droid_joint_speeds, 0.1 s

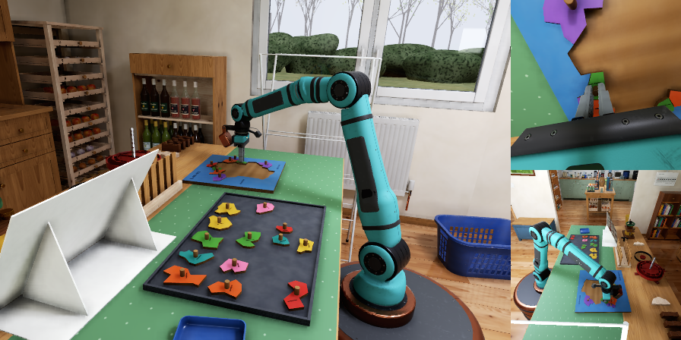R joints 35 17 94 0 69 -32, 677 -425 31, 0 0 -100, 4 100 0, 10. Camera 349 1089 527, 16 -93 -33, -98 -18 4

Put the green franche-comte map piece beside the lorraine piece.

[0.00, 0.00, 0.00, 0.00, 0.00, 0.00, 0.78]
